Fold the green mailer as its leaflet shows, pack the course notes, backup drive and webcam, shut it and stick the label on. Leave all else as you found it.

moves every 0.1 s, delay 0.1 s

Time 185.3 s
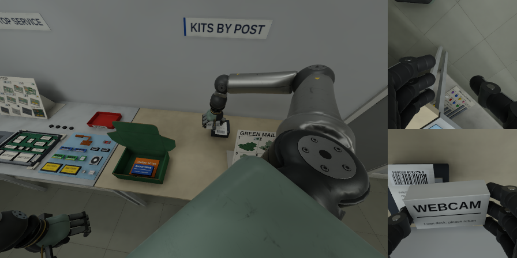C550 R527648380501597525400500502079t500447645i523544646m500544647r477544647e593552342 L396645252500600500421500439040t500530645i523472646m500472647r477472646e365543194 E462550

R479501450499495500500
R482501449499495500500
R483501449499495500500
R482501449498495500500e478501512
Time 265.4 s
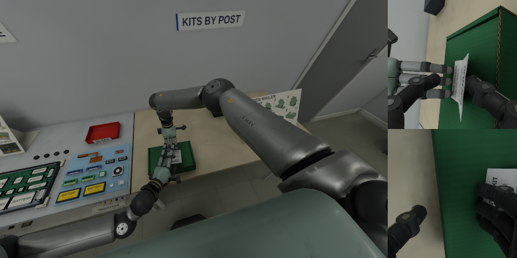C550 R468662354504598483524482405058t500460645i523536646m500536646r477538646e520556328 L475649323534538586511589456025t500521644i523397629m500479646r477401632e380608238 E485550

Rr500494500 L502499499t500501501
Lt500501501
Ri500501501m500500501
R502501500t500497500i500505501m500504501r500497501
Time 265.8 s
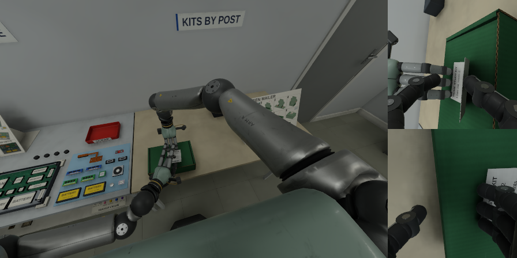C550 R468662354504598483524482405058t500460645i523536646m500536646r477538646e520556328 L476649323534538586511589456026t500522644i523397629m500479646r477401632e380608238 E485550

R502491500t500494500i500510501m500509501r500502501
R502487502t500490500i500514500m500514500r500507501
R501489504500501500500t500488500i500513500m500514500r500514500
R501494504498501499500t500490499i500509499m500510499r500513499 L501500499
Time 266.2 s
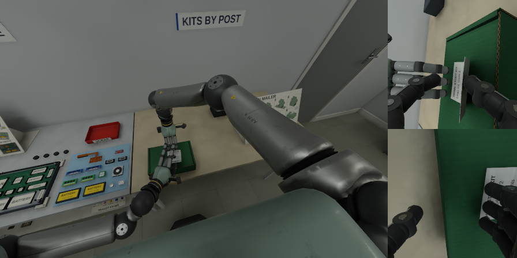C550 R468658355504599484524483404078t500452645i523549647m500548647r477544648e521553328 L476649323534538586511589456026t500522644i523397629m500479646r477401632e380608238 E485550

R500496506497501499500t500493500r500509499 L500501502
R500497506497501499500 L500502504
R500497506497501500500m500501500 L500502505
R501498506498501500500 L500502505
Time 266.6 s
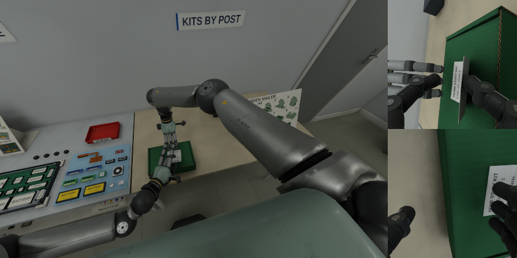C550 R468657358505598479522478405090t500446645i523553646m500553646r477552647e515556324 L475650324535538586511589456026t500522644i523397629m500479646r477401632e381608238 E485550

R502497506498500499500r500501500 L500502504
R501496504498500499500 L501501503
hold
hold
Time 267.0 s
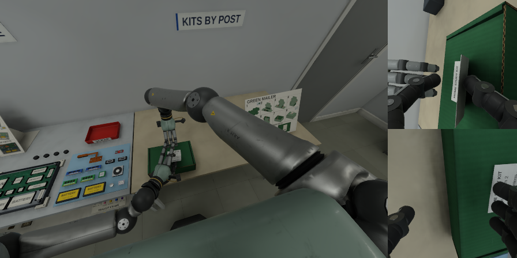C550 R468656360506597476521475405090t500446645i523554646m500553646r477553647e509559320 L475651326534538586511589456026t500522644i523397629m500479646r477401632e381608239 E485550

hold
hold
hold
R502499497
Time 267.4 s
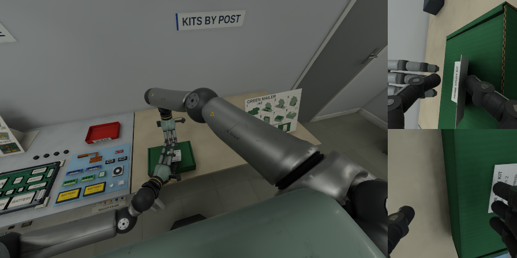C550 R467656360506597476521476405090t500446645i523554646m500553646r477553647e508559320 L475651326534538586511589456026t500522644i523397629m500479646r477401632e381608239 E485550

R503499497 L501500498
hold
hold
hold
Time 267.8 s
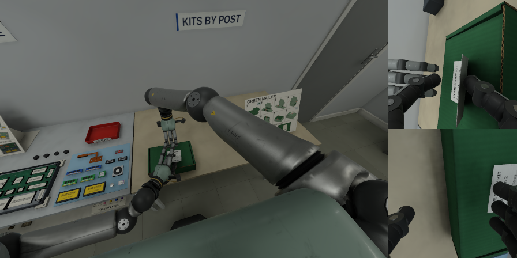C550 R468656360506597476521476405090t500446645i523554646m500553646r477553647e509558321 L475651326534538586511589456026t500522644i523397629m500479646r477401632e381608239 E485550

L501501499t500498500m500502500r500496497
L501502498t500496500m500504500
L501503498
L502503498t500496500m500504500
L502503499t500496500m500504500
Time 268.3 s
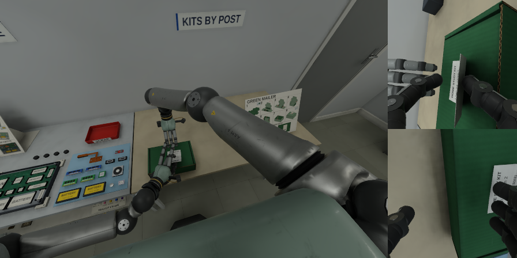C550 R468656360506597476521476405090t500446645i523554646m500553646r477553647e509558321 L475652325535538586511589456019t500519644i523397629m500482646r477398630e381608239 E485550

L501502499t500496500m500504500
L501502499t500496500m500504500
L501503498t500496500m500504500
Lt500496500m500504500
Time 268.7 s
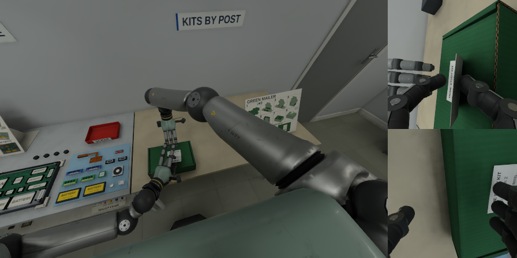C550 R468656360506597476521476405090t500446645i523554646m500553646r477553647e509558321 L475654325535538586511589456011t500515644i523397629m500486646r477398629e382609238 E485550

Lt500496500m500504500
Lt500496500m500504500
Lt500496500m500504500
Lt500496500m500504500
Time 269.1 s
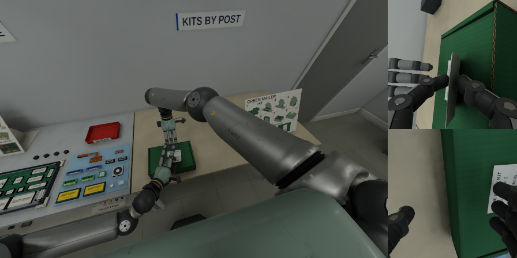C550 R468656360506597476521476405090t500446645i523554646m500553646r477553647e509558321 L475654325534538586511589456002t500511644i523397629m500491646r477398629e382609238 E485550

Lt500496500m500504500
Lt500500501m500501500
Lt500496498i500502502m500507496r500502501
Lt500492496i500506505m500514493r500505504
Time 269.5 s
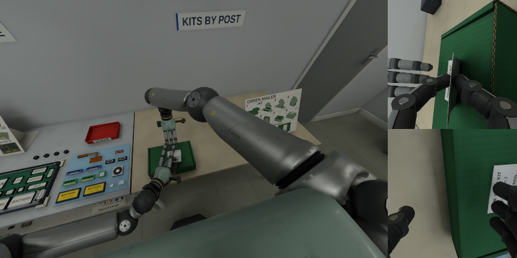C550 R468656360506597476521476405090t500446645i523554646m500553646r477553647e509558321 L475654325534538586511589456000t500509645i523397629m500493647r477398629e382609238 E485550

Lt500489494m500518490r500506505
L501499500i500506505r500506505
L501496501t500489495i500506505m500518491r500506505
L501493502i500507505r500507505
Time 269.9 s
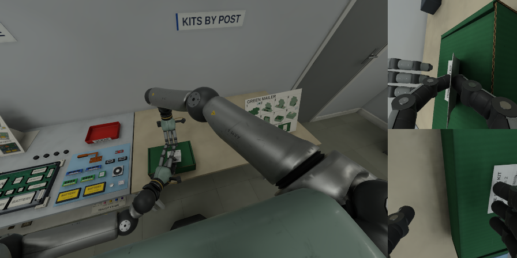C550 R468656360506597476521476405090t500446645i523554646m500553646r477553647e509558321 L475654325534538586511589456000t500508644i523404635m500494646r477405635e382609238 E485550

L500491502i500507505r500507504
L500491502t500489495i500507504r500507504
L500491503i500507504m500516492r500507504
L500491503i500506504r500507504
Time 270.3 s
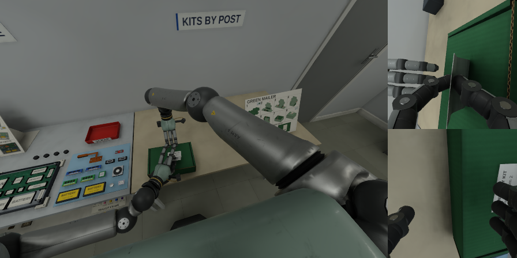C550 R468656360506597476521476405090t500446645i523554646m500553646r477553647e509558321 L475650327534538586511589456000t500508644i523413641m500495646r477413640e381608239 E485550

L500492503i500507503r500507504
L501493502i500505502r500507503e497494506
L501495501
Li500503501
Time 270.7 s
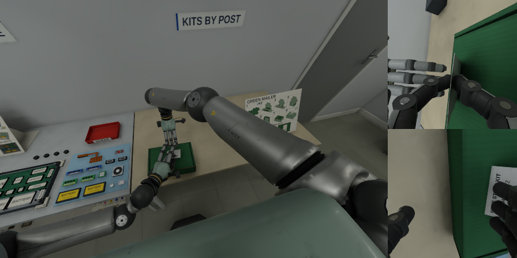C550 R468657360506597476521476405090t500446645i523554646m500553646r477553647e509559321 L474647328534538586511589456000t500508644i523420644m500495646r477421644e380606241 E485550

hold
hold
R503498500500501501500 L503500502507499501500
R504496502500502501500 L504501504514498502500
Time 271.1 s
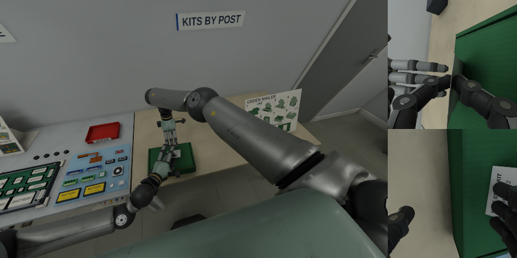C550 R468657360506597476521476405090t500446645i523554646m500553646r477553647e510559321 L474647328534537586511590457000t500508644i523422645m500495646r477422645e381608241 E485550

R504495502500502500500 L504502504517497503500
R504496502500502500500 L503502504516496503500
R503497500 L502505501
R502500498 L501509498500499500500
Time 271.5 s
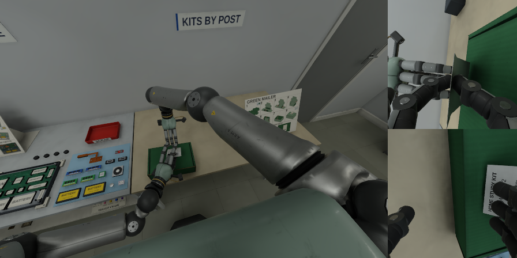C550 R469655362505597476518475405090t500445645i523554646m500553646r477553647e509558321 L475648330530518594509597479000t500508644i523422645m500495646r477422645e388615239 E485550

R502509494 L501510495493500499500
R503518490 L502509492489500498500
R504514492 L503509492486500497500e492493504
L503508493486500498500e492491507
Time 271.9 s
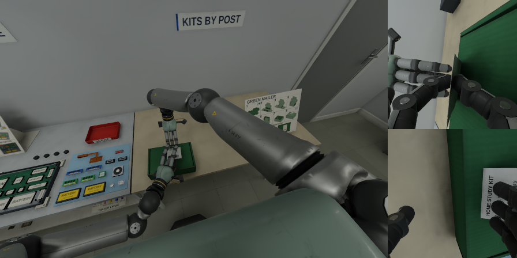C550 R469661360505597476518475405090t500445645i523554646m500553646r477553647e511561322 L476653328530530591512593465000t500508644i523422645m500495646r477422645e387614238 E485550

R502499498 L502505496491500499500
hold
hold
hold
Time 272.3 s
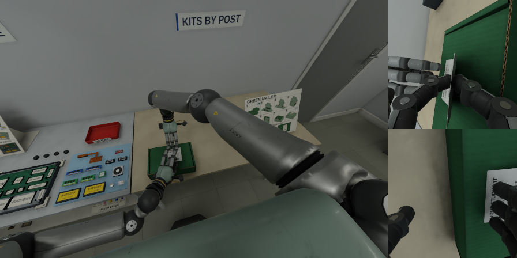C550 R469661360505597476518475405090t500445645i523554646m500553646r477553647e511561322 L476655327530537588513590458000t500508644i523422645m500495646r477422645e385612239 E485550

hold
R502503498
R502508497 L501499500499500500500
R502510496 L501500501
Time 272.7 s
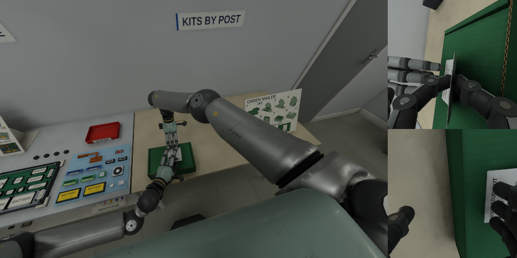C550 R469662359505597476518475405090t500445645i523554646m500553646r477553647e511562321 L476655327530537588513590458000t500508644i523422645m500495646r477422645e385612240 E485550

R503508497
R503505497 L501499500
R502504497501500500500i500499500
Ri500498501m500498501
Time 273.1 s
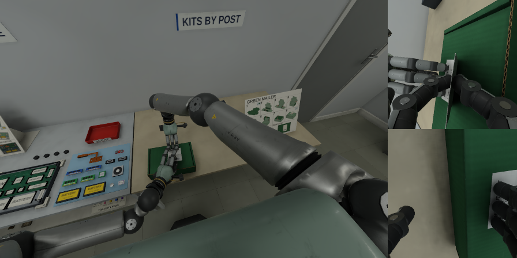C550 R469664359504597475518475405092t500446645i523555646m500555646r477555646e510564321 L476655328530538588513589457000t500508644i523422645m500495646r477422645e385612240 E485550

Rm500497501r500497501 L501500500499500500500
Ri500497501
Ri500496501m500495501r500496501 L501500500500500500500
hold
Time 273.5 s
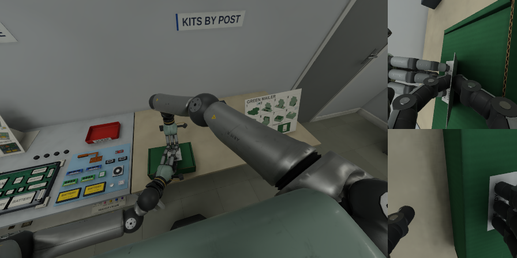C550 R469664359505597475518474405092t500446645i523555646m500555647r477555646e510564321 L476655328530538587513589456000t500507644i523422645m500495646r477422645e385612240 E485550

R501503500i500496501r500495501
Rm500495500 L501499500t500492496m500513494
Ri500495501m500494500 L501498500t500497499m500504498
Ri500495500r500495500 Lt500501500m500499500
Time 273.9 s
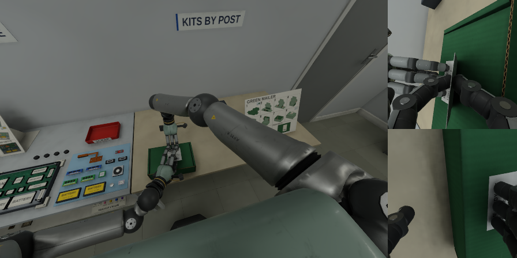C550 R469664359505597475518474405092t500445645i523555647m500554647r477555647e510564321 L476655328530538587513589457000t500508644i523422645m500495646r477422645e385612240 E485550

L502498499
Ri500495500r500494500 L502497499t500501500
L502497499t500501500m500499500
R501502500i500495501m500495501 L502497499t500503500i500498499m500497500r500498499
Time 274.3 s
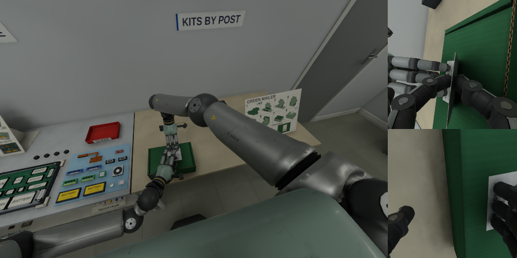C550 R469664359505597474518474405091t500445645i523554646m500554646r477554646e510564321 L476654328530538587513589457000t500510645i523422645m500493646r477422645e385612240 E485550

R501496500m500494501r500494501 L502497499t500508500i500491496m500493500r500491496
R501490499i500495501 L502497499t500513499i500484491m500489500r500487493
R502488497i500499500m500498500r500499501 Lt500515499i500484490m500489500r500483490
R503490494i500502500m500503500r500503500 Lt500514499i500487491r500485490
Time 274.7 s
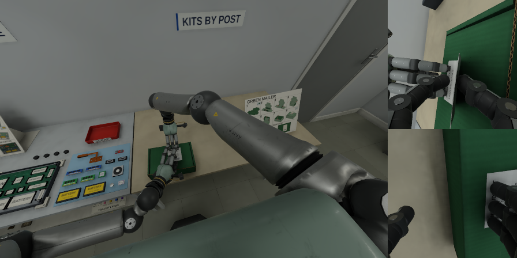C550 R469661358505597476518476405086t500445645i523550647m500549647r477549647e513560323 L476653328530538587513589456018t500520644i523409638m500484646r477410639e385611240 E485550

R505494483r500504500 L501499499t500511500i500490493m500495501r500488491
R506498475i500503500m500504500 Li500493495
R505502480 Lt500503500i500496497r500496497
R504507489 Lt500500501r500498498
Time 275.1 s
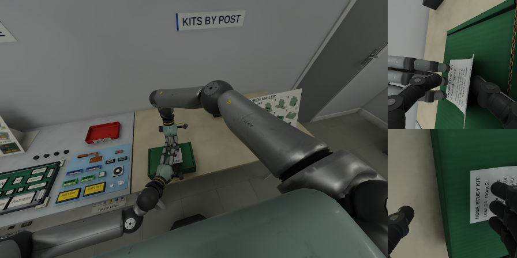C550 R471660351505597477518476405090t500445645i523552647m500553647r477552647e522557328 L476653328530538587513589456033t500530644i523398630m500479647r477399630e384611240 E485550

R502512494 Lt500498501i500499499
R502514497 Lt500497501
R502509499 Lt500496501
Ri500498500m500498500r500498500 Lt500494500
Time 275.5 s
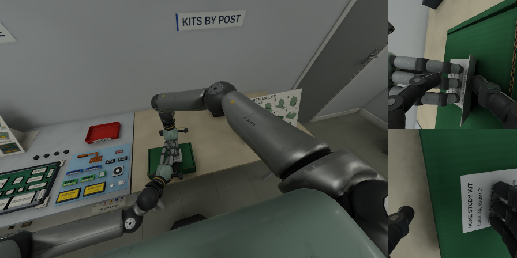C550 R471664350505597475518475405093t500445645i523555647m500555647r477555647e522559328 L476654328530538587513589457033t500530645i523398630m500479647r477398629e385611240 E485550

R502506498i500497500m500497500 Lt500493499
Rm500496500r500497500 Lt500493499
Ri500496500 Lt500492499
Rm500495501r500496501 Lt500492498i500498498
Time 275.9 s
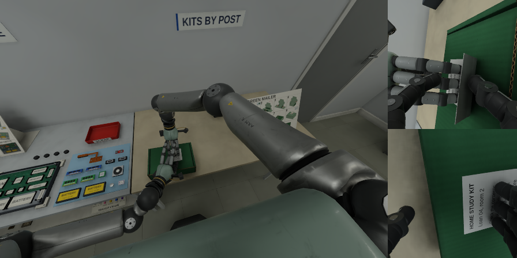C550 R471664350505597474518474405092t500446645i523555646m500555646r477555646e521560327 L476654328530538587513589457030t500527646i523399630m500479647r477398629e385611240 E485550

L501498498t500492498
Ri500496501m500495501r500496501 L502497496
Ri500495501 L502497494t500492498
Rm500494501r500495501 L502497493t500491497
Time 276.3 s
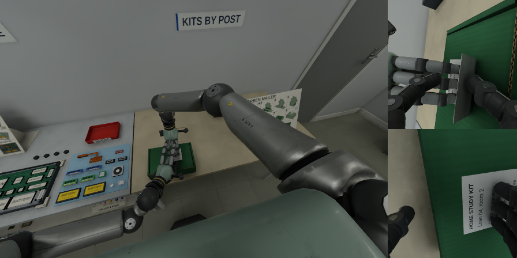C550 R471664350505596474518474405092t500446645i523555646m500555646r477555646e521560327 L476654327530538587513589457029t500526646i523399631m500479647r477398629e385612240 E485550

L502497493
Ri500494501m500493501 L503496492t500490497
Rr500494501 L502497492t500497499
Ri500494501m500493501r500494501 L501500494t500502501
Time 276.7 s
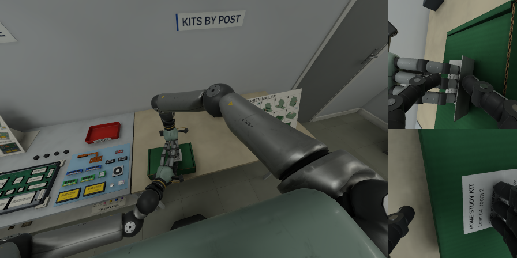C550 R471664350505596474518474405092t500445645i523554646m500555646r477554646e521560328 L477653325530538587513589457021t500518644i523399631m500479647r477398629e385612238 E485550

Ri500494501m500493501 L501500495t500504501
Rm500492501r500494501 L502499495
L502499494
Ri500493501 L503498491
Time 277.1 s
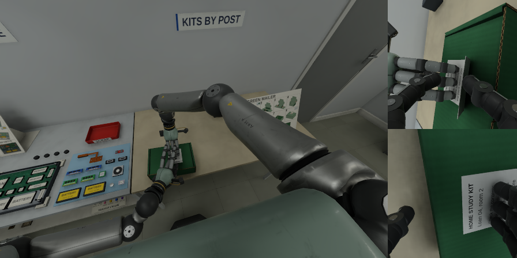C550 R471664350505596474518473405092t500445645i523554646m500554646r477554646e521560328 L477653322530538587513589457024t500521645i523399631m500479647r477398629e385613237 E485550

Rm500492501r500494501 L504498487
L504498485
Rm500492501r500494501 L503498486e500501496
Rm500491501 L502499492
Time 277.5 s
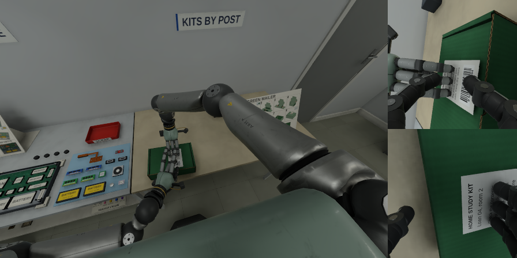C550 R471664350505596474518473405091t500445645i523553647m500554646r477553647e521560328 L478652317530538587513589457025t500522645i523399631m500479647r477398629e385614234 E485550

Rr500494501
L502500500
hold
R501504501 L498499499
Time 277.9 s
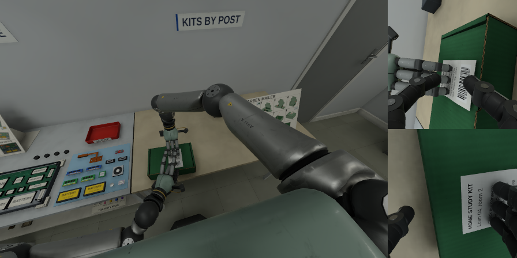C550 R471664350505596474518473405091t500445645i523553647m500554646r477553647e521560328 L478652316530538587513589457025t500522645i523399631m500479647r477398629e385614234 E485550

R503497501i500493501 L481496493
R504490501r500494501 L463494487
R502486501i500498500m500495501r500497500 L454493487
R500486502502501501500i500504500m500504500r500503500 L453493489
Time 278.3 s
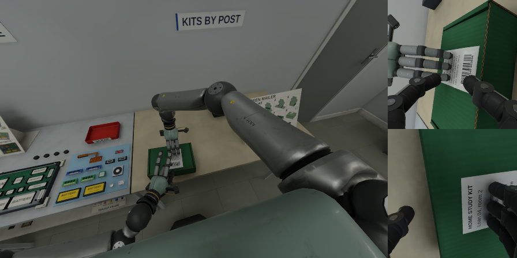C550 R472662349505597475518475405083t500445645i523547647m500546647r477548647e524557329 L467650312530538587513589456025t500522645i523399631m500479647r477398629e375604226 E485550

R499491508503501501500i500505499m500507499r500505499 L452494494e469455482
R499496514503500500500i500505499 L452495498e473454484
R500503512502500500500 L452495500
R500510504 L455496500
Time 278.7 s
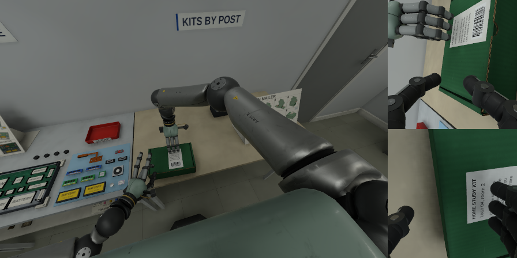C550 R471659354504598479518478404089t500445645i523552647m500552647r477552647e522556328 L446648310530538587513589456025t500522645i523399631m500479647r477398629e363584218 E485550

R502514500 L473497499
R502514499 L491498499
R502509499 L501499500
R502504499
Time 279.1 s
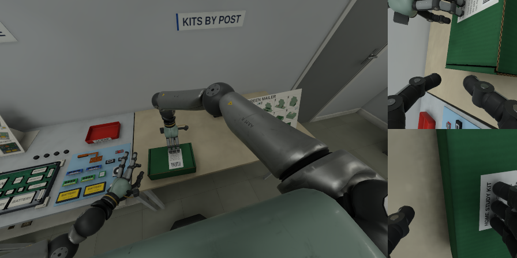C550 R471664355504598478517478404091t500445645i523554646m500554646r477554646e520560327 L436647310531538587513589456025t500522645i523399631m500479647r477398629e361579215 E485550

R502497498
R502489498502500500500i500498501
R502485497503500501500i500499501
R503485493504500501500
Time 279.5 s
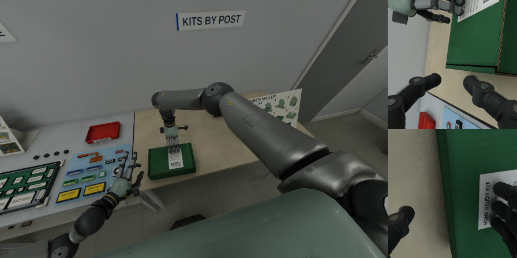C550 R471661355504598479517479404090t500446645i523553647m500553646r477553646e524556328 L436647310531538587513589456025t500522645i523399631m500479647r477398629e361579215 E485550

R505489486508500501500
R505491480512500502500
R505493477513500503500
R504494477513500503500
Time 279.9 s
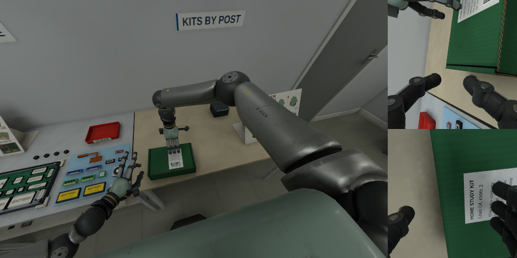C550 R472657349502600493518493402090t500446645i523553647m500553646r477553646e536551333 L436647310531538587513589456025t500522645i523399631m500479647r477398629e361579215 E485550

R503500483509500502500
R502507490505499501500
R502513495
R502515498
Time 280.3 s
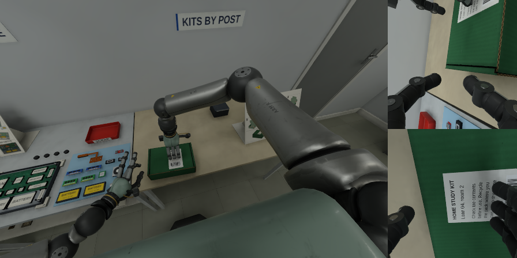C550 R473658344499600505518505402090t500446645i523553647m500553646r477553646e539552334 L436647310530538587513589456025t500522645i523399631m500479647r477398629e361579215 E485550

R502510500
R502505499i500499500
R502498499
R501490499
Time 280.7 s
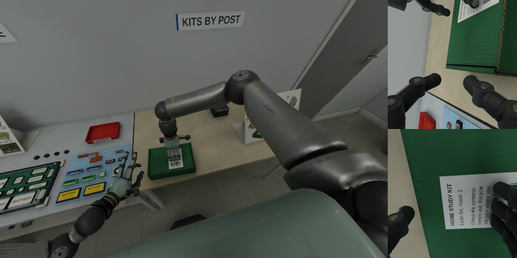C550 R473660344500600504518504402090t500446645i523553647m500553646r477553646e539553334 L436647311530538587513589456025t500522645i523399631m500479647r477398629e361579215 E485550

R501485498
R502486494
R504491486502500501500
R505497479e504497501
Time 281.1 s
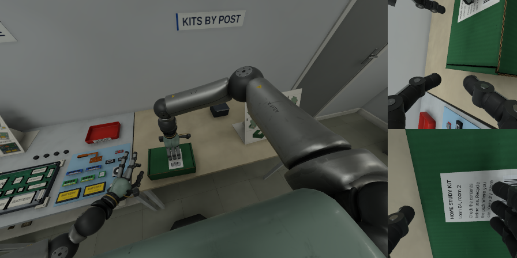C550 R473655342499600505519505402090t500446645i523553647m500553646r477553646e541550334 L436647310530538587513589456025t500522645i523399631m500479647r477398629e361579215 E485550

R504504484e500501501
R502510492e497505498
R501515497
R502515499
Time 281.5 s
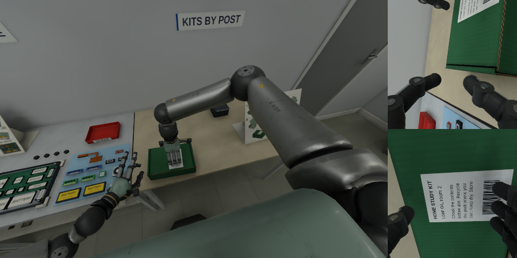C550 R474659336499600506518507402090t500446645i523553647m500553646r477553646e541552334 L436647310530538587513589456025t500522645i523399631m500479647r477398629e361579215 E485550

R502509500
hold
hold
R502505499502500500500
